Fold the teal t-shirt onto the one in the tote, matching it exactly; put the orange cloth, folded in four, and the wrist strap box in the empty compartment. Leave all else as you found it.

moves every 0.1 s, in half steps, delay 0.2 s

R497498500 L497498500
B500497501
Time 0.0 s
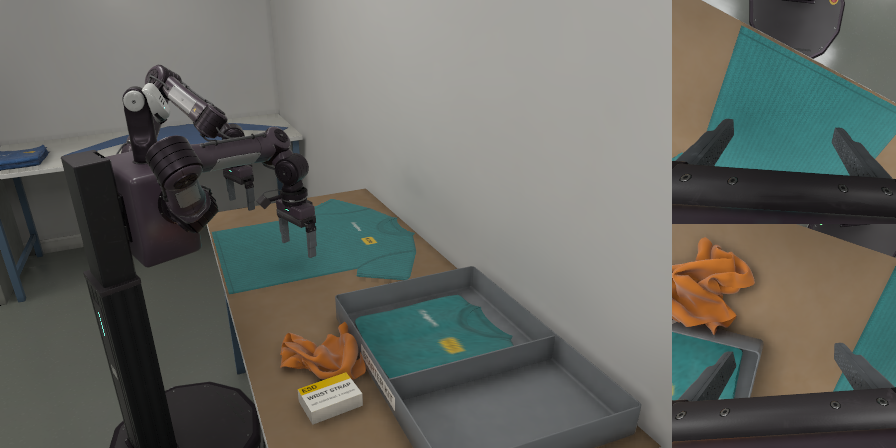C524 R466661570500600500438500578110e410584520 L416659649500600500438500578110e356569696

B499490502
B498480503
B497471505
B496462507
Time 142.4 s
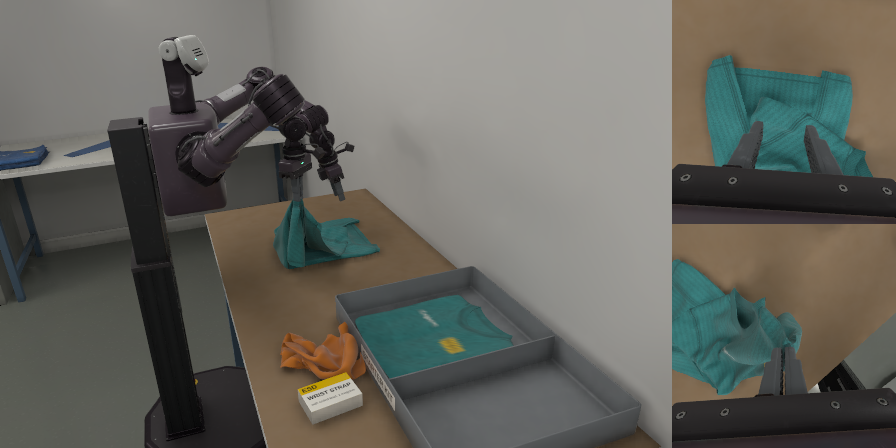C524 R463649628500600500454500411002e462561556 L495674692523597508531500405046e430579734

L546532454
L543536454499500496500
L540540454501500494500
L539544452
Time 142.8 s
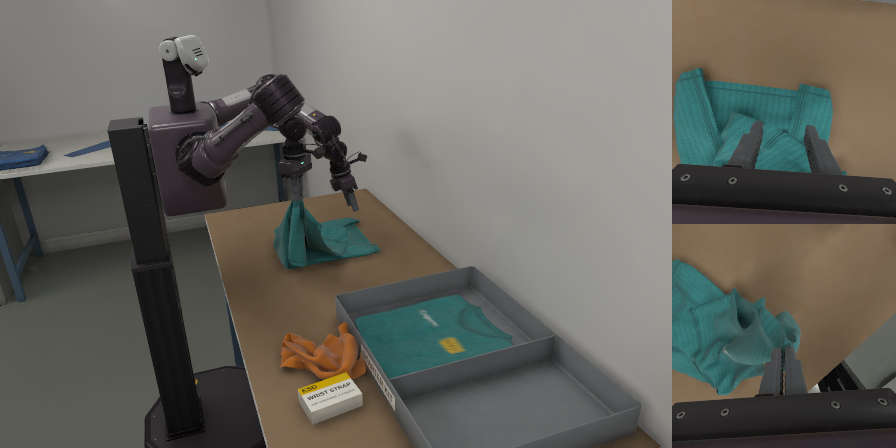C524 R463649628500600500454500411002e462561556 L506681682525596509531501405046e439585723

L536546449500500497500
L529542452500500497500
L522536460
L513528472500500497500
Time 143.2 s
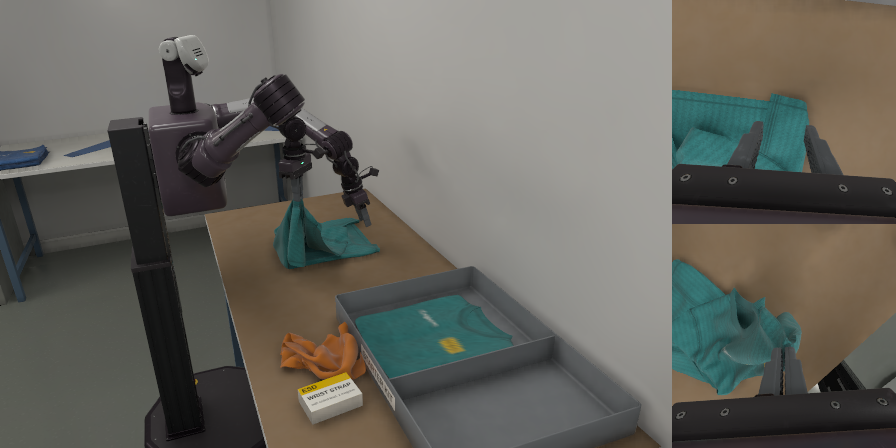C524 R463649628500600500454500411002e462561556 L516691671527596509531501405046e445594709

L508518481
L503508490500500497500
hold
hold
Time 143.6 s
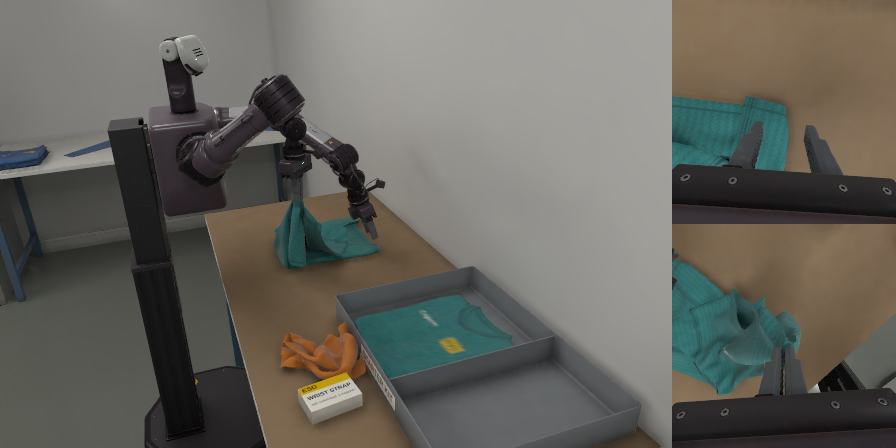C524 R463649628500600500454500411002e462561556 L520698664528595510531501405046e448600700

hold
hold
hold
L495498504
L495498506
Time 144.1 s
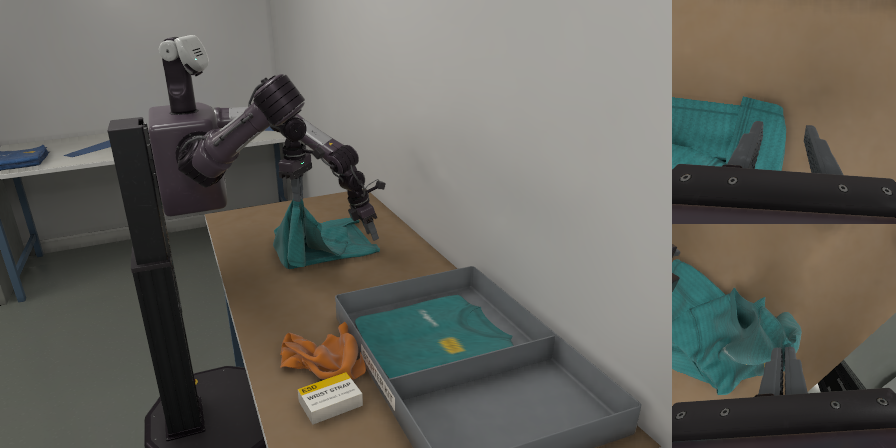C524 R463649628500600500454500411002e462561556 L520698663529595510531501405046e448600700

hold
hold
hold
L497504500
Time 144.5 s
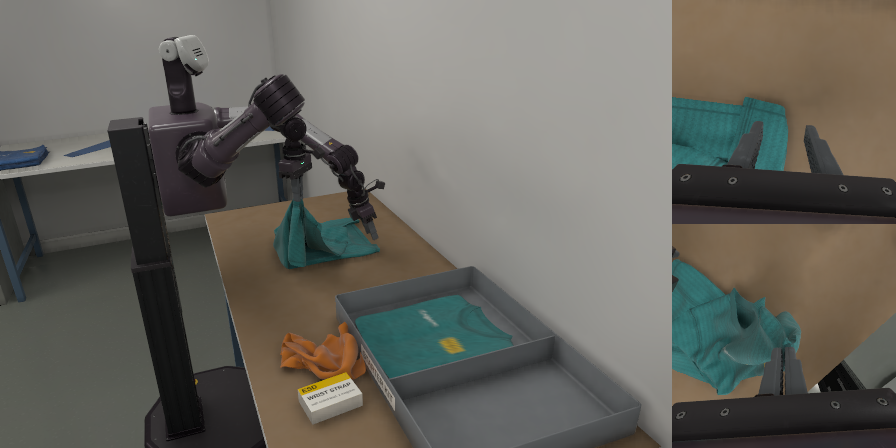C524 R463649628500600500454500411002e462561556 L520698664529595510531500405046e447600700

L499508498501500502500
L499516498504500505500
L499520498505500506500
L498526497505500506500
L496530498508500507500
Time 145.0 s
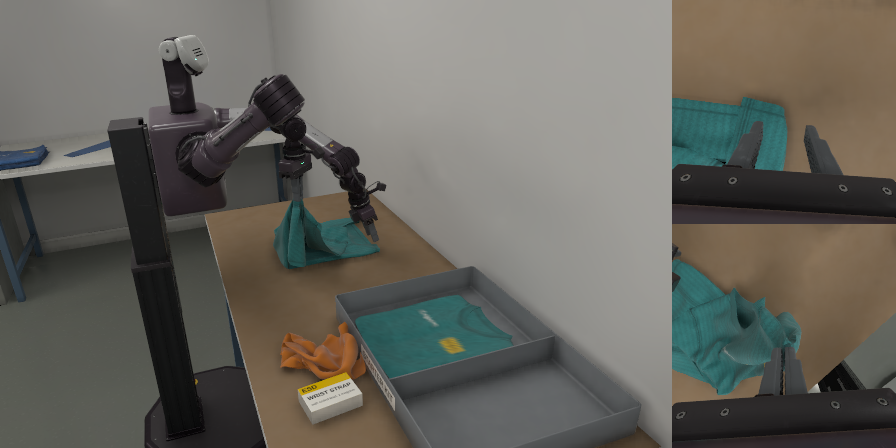C524 R463649628500600500454500411002e462561556 L520700664527596511531502405046e448602697

L496532501
L497530500501500502500e495540481
L497526502e497540487
L495522504e499532486
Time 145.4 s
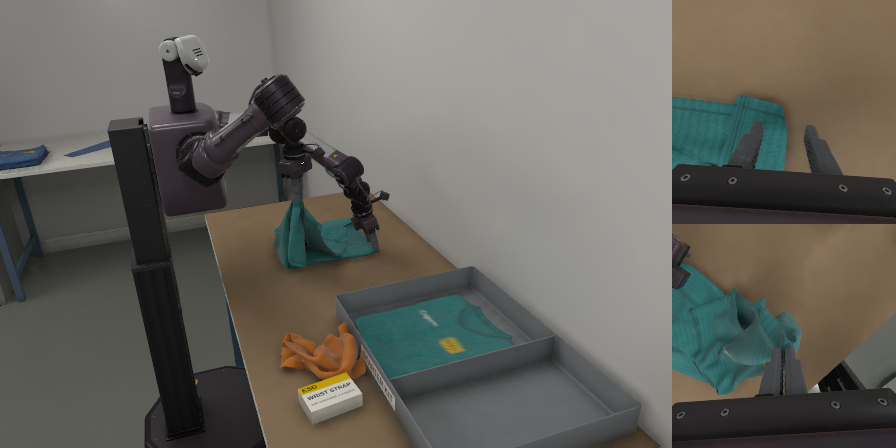C524 R463649628500600500454500411002e462561556 L520707663523596515531508405046e448608689

L497516502
L496512501
L496504501
hold
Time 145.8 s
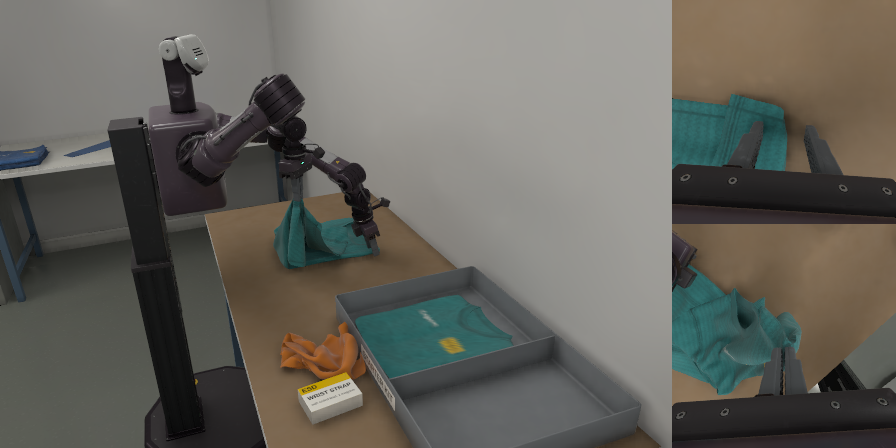C524 R463649628500600500454500411002e462560556 L520713663522596515531508405046e447614688

hold
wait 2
L497500502
hold
L496500501
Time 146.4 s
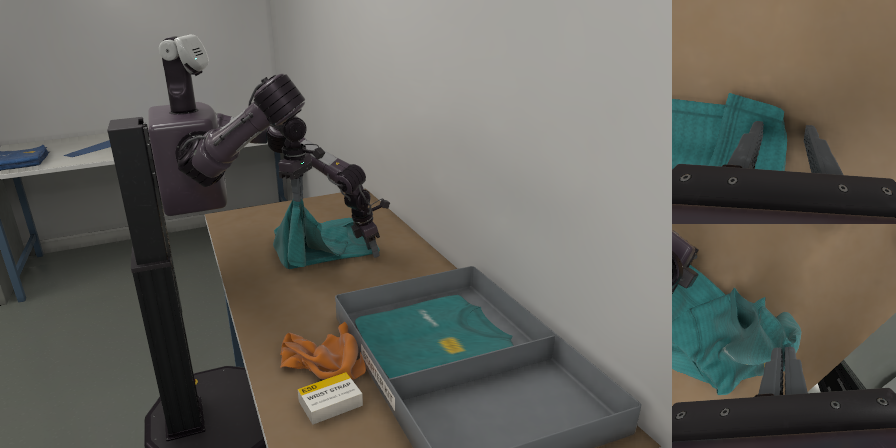C524 R463649628500600500454500411002e462560556 L520713663523596515531508405046e447614688

L496500501
hold
L497500502
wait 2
L497500502
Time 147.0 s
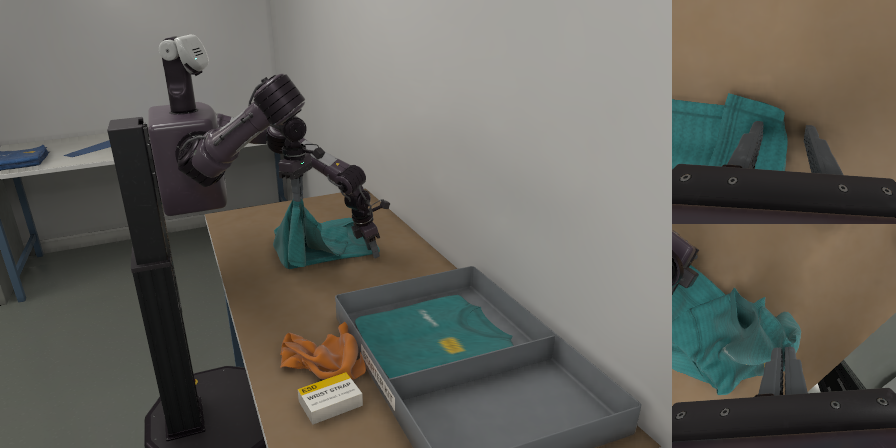C524 R463649628500600500454500411002e462560556 L520714663522596515531508405046e447615688

L497500502500500500484
hold
hold
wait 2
L497500500
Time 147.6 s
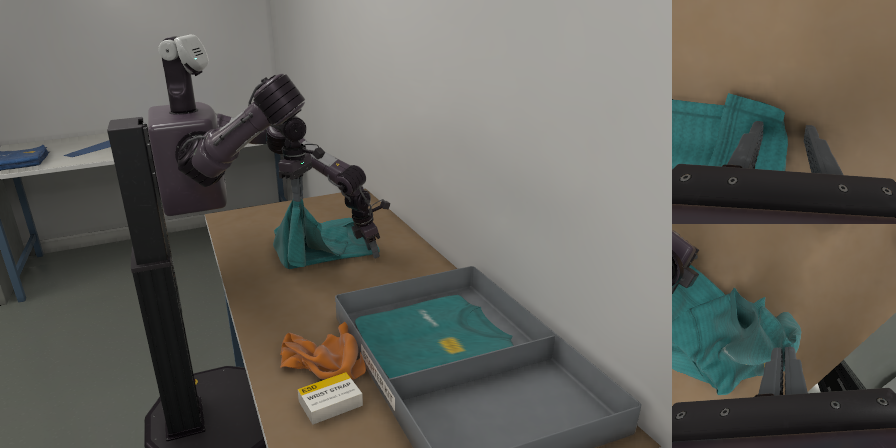C524 R463649628500600500454500411002e462560556 L520714663522596516531508405043e447615687

L497500500500500500485
hold
hold
hold
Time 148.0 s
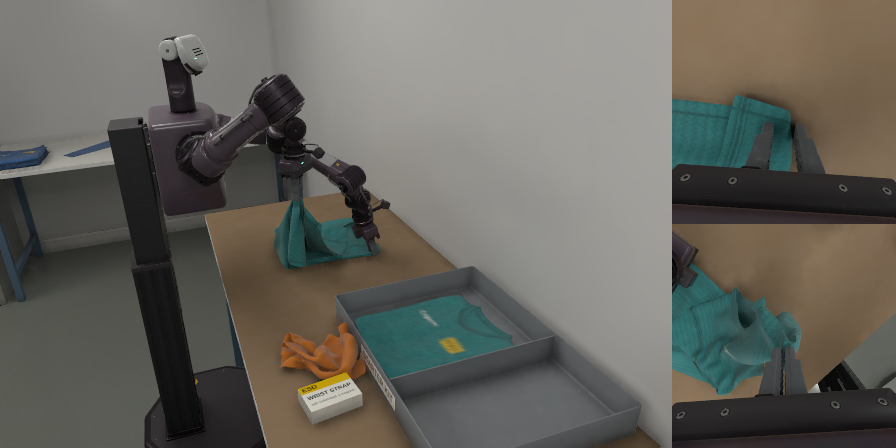C524 R463649628500600500454500411002e462560556 L520714664522596516531509405016e447615687

hold
L496502498
L496502498500500500493
L496502498500502500492
L497502500497502500493
L497500500497500500500
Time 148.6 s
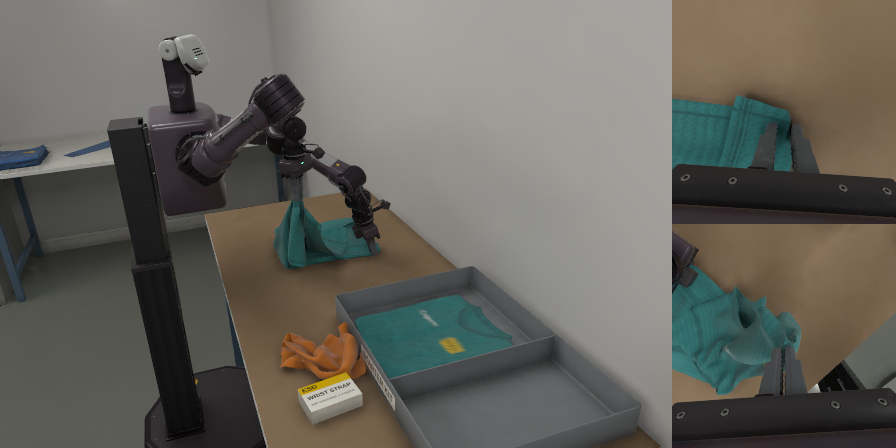C524 R463649628500600500454500411002e462560556 L520714663522596517531509405015e447615686

L496502498499500498495
hold
hold
hold
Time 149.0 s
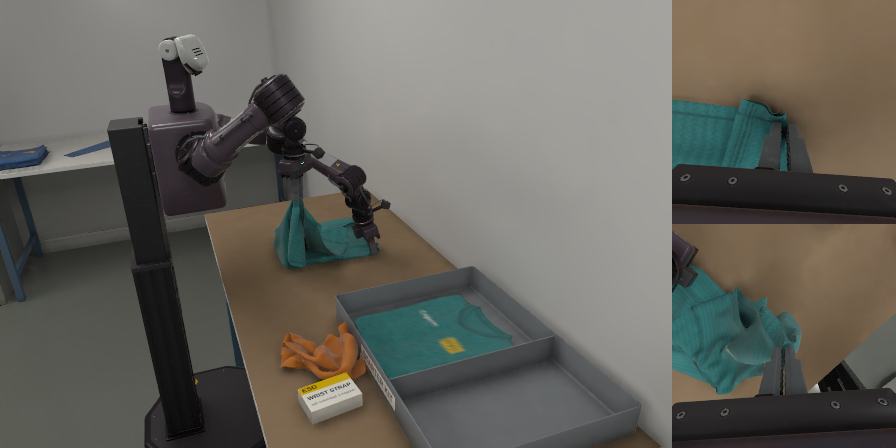C524 R463649628500600500454500411002e462560556 L520714663522596516530509405007e447615687

L496500501
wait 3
L496502501
hold
hold
L496498501
L496496501
L496494501
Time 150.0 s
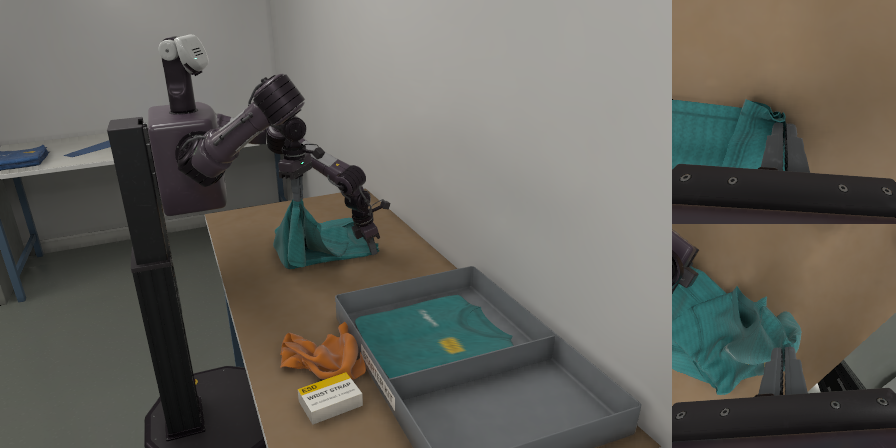C524 R463649628500600500454500411002e462560556 L520714663523596516530509405003e447615687

L496490501
L497486502
L497484502
L497488502
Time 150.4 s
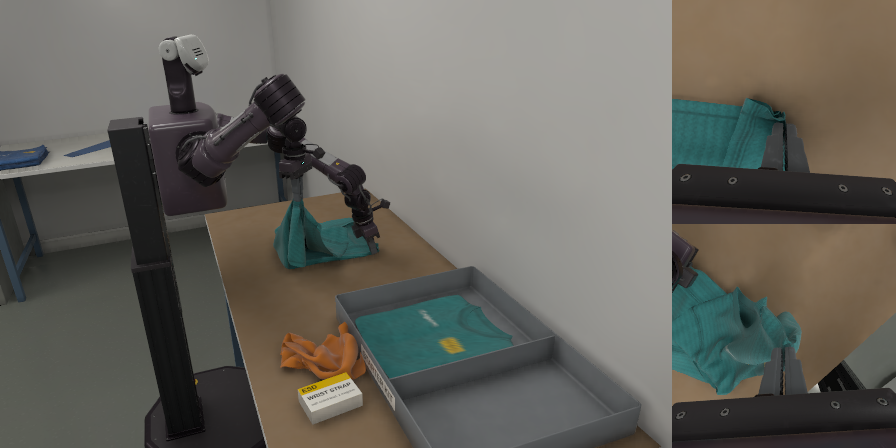C524 R463649628500600500454500411002e462560556 L520713663523596516530508405002e447614688

hold
hold
R500488497502502499500 L494492499499498498500
R504476492500506497500e482486486 L494484499496494498500
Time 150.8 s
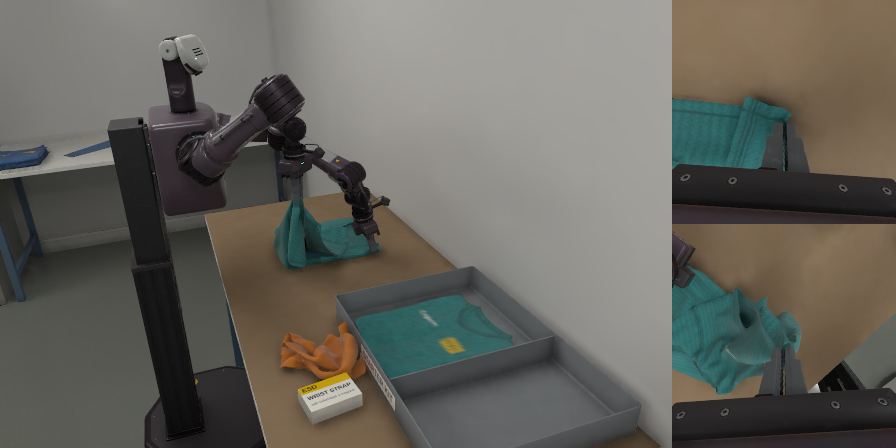C524 R463649628500600500454500411002e462560556 L520711663523596516530508405002e447613689

R509464485501508494500e468476479 L493476501495490496500
R514456482502510493500e468482472 L491472502495488496500
R518448478504514492500e470492465 L490466503494486495500
R523442474505516491500e469494463 L490460503492484493500
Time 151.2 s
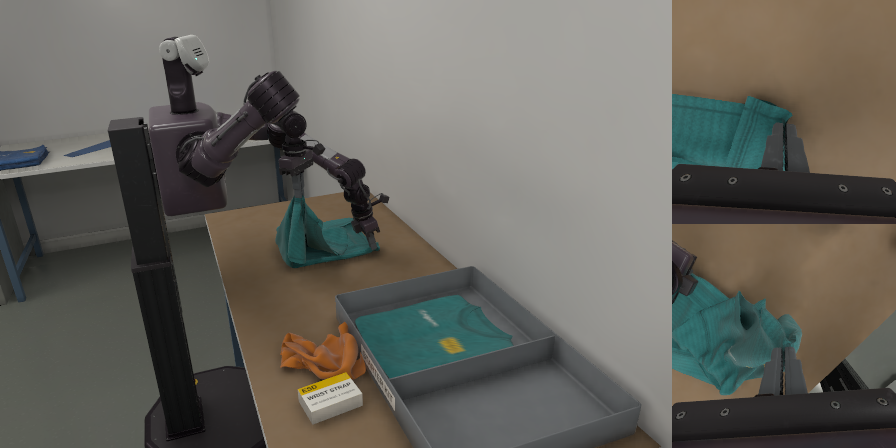C524 R465645626502600501451502413002e458558553 L520708663523596515534506406002e448611692

R523442474504516489500e460486468 L490458503491484495500
R523448474504516489500e459484474 L490456503491484495500
R523454477504516489500e470494478 L486456505491484492500
R524460479504516489500e480502480 L488454507491482492500
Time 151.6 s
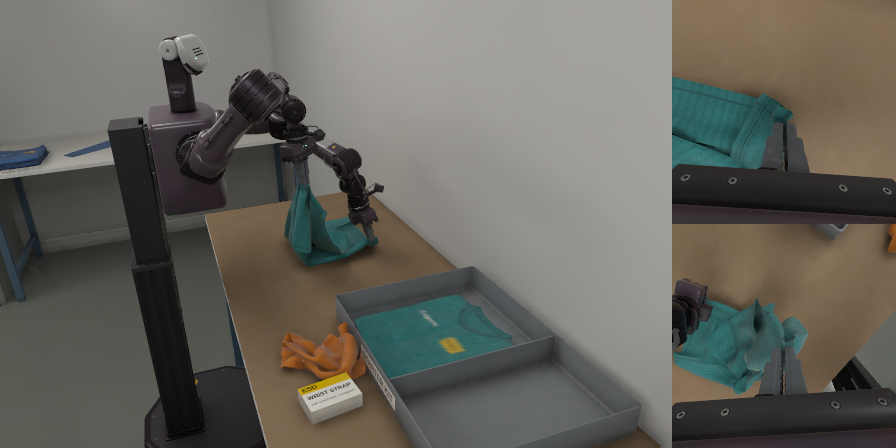C524 R470633620509599504442509419002e449555545 L518700663526596512545499411002e448606699

R524464479505516491500 L489456511492482496500
R525466480505514491500 L485454517493480498500
R525470480505512491500 L482454522495480496500
R525470480505512491500 L479452529495480496500
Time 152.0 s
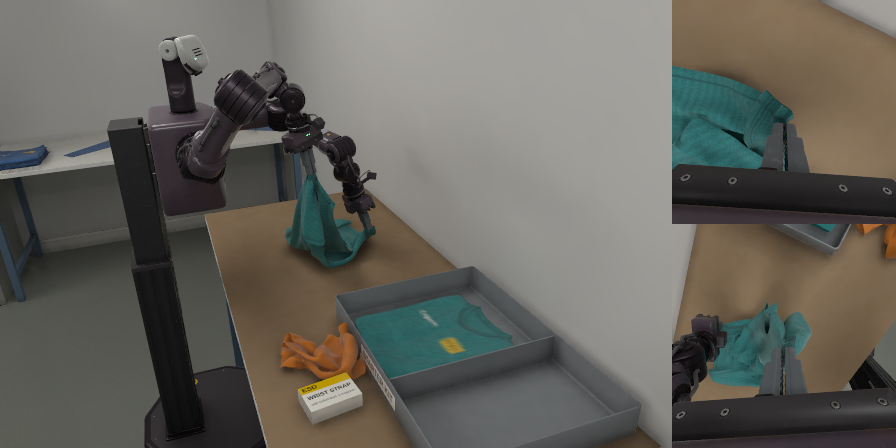C524 R476624615518598507433517428002e443556539 L516690665529595509556491418002e446601708

R525470483505514491500 L475452537494478495500
R525474483505514491500 L475450542494478495500
R526478485505512491500e490504487 L472450549493480498500e478460543
R526482485507512489500e489502489 L474452551493480498500e473444536
